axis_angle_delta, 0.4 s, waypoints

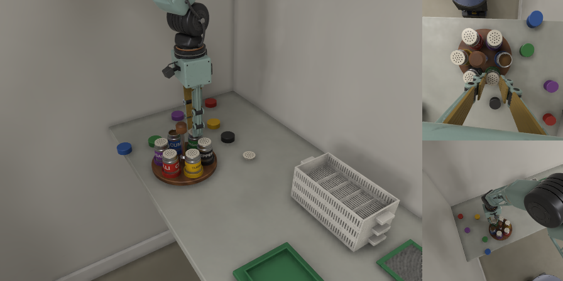R 815 259 113, 0 0 -100, 11 99 0, 40. Camera 406 -578 694, 40 72 -57, 86 -50 -3

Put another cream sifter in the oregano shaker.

position: 0.0 0.0 -0.2; rotation: 0.06 -0.84 -0.55 0.6; gripper: 5.5
